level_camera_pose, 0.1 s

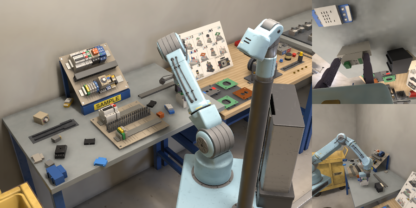R 94 1028 1651, 1 100 0, -44 0 90, 59. Base. Camera 1089, -2 55 83, 100 3 0
R524757663501600500456500590059 B500500500

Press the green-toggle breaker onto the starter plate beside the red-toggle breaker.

R524757663501600500456500590019
